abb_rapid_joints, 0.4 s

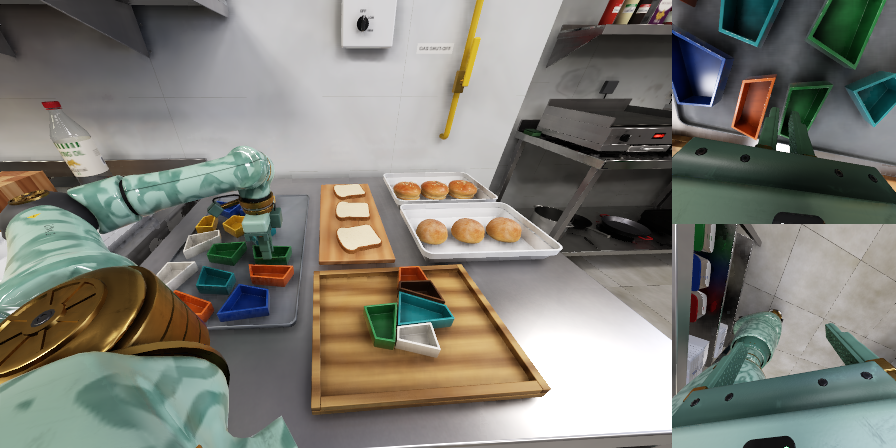R joints 170 72 -129 128 -104 125 -172, 348 -329 1088, 0 0 -100, -1 -100 0, 110. L joints 112 107 -97 120 128 -116 15, 315 515 925, 0 0 -100, 59 81 0, 15. Torso joints 249. Base. Head 50 34. Camera 161 68 1302, 53 64 -56, 77 -64 0
T_ROB_R: MoveAbsJ [170.1,72.3,-129.5,127.6,-103.7,125.3,-172.3], vmax, fine, tool0;
T_ROB_R: g_MoveTo 110.0;
T_ROB_L: MoveAbsJ [112.0,107.5,-96.6,119.6,127.7,-115.8,14.8], vmax, fine, tool0;
T_ROB_L: g_MoveTo 15.2;
Set_torso [249.2];
Set_base [0.0,0.0,0.0];
Set_head [50.3,33.9];

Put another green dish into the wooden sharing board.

T_ROB_L: MoveAbsJ [111.5,107.8,-100.4,119.6,122.8,-110.2,11.6], vmax, fine, tool0;
